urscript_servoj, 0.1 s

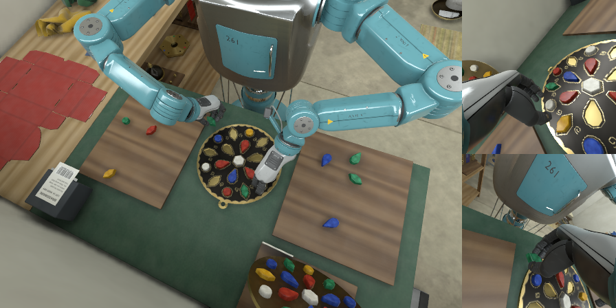R joints 99 20 -96 93 125 -79 -85, 386 -29 59, -1 0 -100, -89 46 0, 17, tips 15 30 124, 22 61 125, 4 62 125. L joints 100 57 -99 124 51 -63 65, 505 197 57, 0 -1 -100, -97 22 0, 35, tips 15 -22 124, 21 -72 125, 4 -72 125. Torso joints 239. Base. Camera 720 236 732, -34 -22 -92, -39 92 -7
servoj([1.7250, 0.3572, -1.6685, 1.6303, 2.1843, -1.3809, -1.4860]) # right
rq_move(211) # right
set_thumb([0.015, 0.030, 0.124]) # right
set_index([0.022, 0.061, 0.125]) # right
set_middle([0.004, 0.062, 0.125]) # right
servoj([1.7519, 1.0012, -1.7300, 2.1647, 0.8973, -1.0919, 1.1292]) # left
rq_move(161) # left
set_thumb([0.015, -0.022, 0.124]) # left
set_index([0.021, -0.072, 0.125]) # left
set_middle([0.004, -0.072, 0.125]) # left
set_torso([0.239])
set_base([0.000, 0.000, 0.0000])

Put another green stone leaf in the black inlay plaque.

servoj([1.7329, 0.3410, -1.6776, 1.6479, 2.1728, -1.2672, -1.3409]) # right
rq_move(251) # right
set_thumb([0.016, 0.041, 0.121]) # right
set_index([0.021, 0.055, 0.123]) # right
set_middle([0.004, 0.060, 0.124]) # right
servoj([1.7560, 1.0869, -1.7252, 2.1391, 0.8741, -1.1798, 1.2495]) # left
rq_move(163) # left
set_index([0.021, -0.071, 0.125]) # left
set_torso([0.238])
